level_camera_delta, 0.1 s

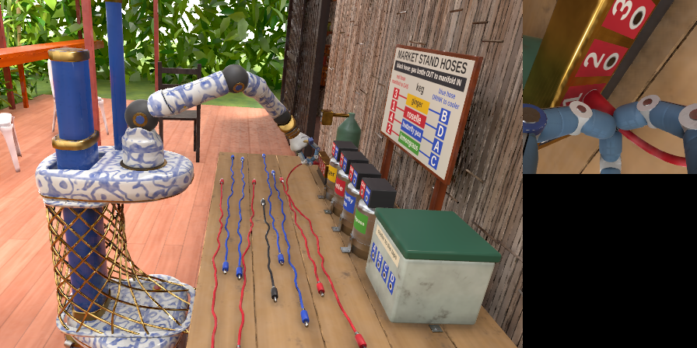R 263 546 1613, 62 79 4, -78 62 -4, 2, tips 0 -4 128, 10 6 134, -10 6 134. Base. Camera 606, 3 36 93, 100 -7 0

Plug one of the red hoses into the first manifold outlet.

R499500498500500499498t500492503i496497495m504497495 B500500500
